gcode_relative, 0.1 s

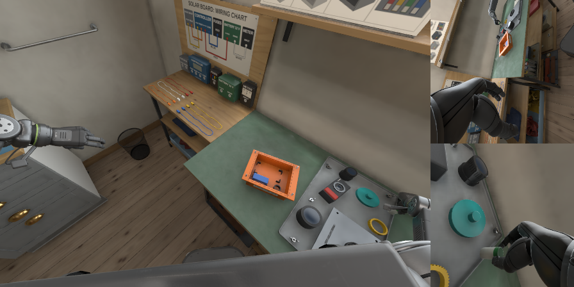R 237 -749 888, -25 -34 -91, 81 -58 0, 8, tips 13 25 105, 13 53 105, 5 38 53, -8 34 48, -18 34 44. L 497 401 1091, 42 3 -91, -9 100 0, 56, tips 13 -5 105, 20 -74 106, 5 -74 106, -8 -34 55, -18 -33 50. Base. Head -5 52. Camera 127 -7 1535, 61 -5 -79, -9 -100 0

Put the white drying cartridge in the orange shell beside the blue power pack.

T1 G91 G1 X1.3 Y5.4 Z22.5 A0.0 B0.0 C0.3 S0.0
T2 G91 G1 X0.0 Y0.0 Z0.0 A0.0 B0.0 C0.0 S56.4
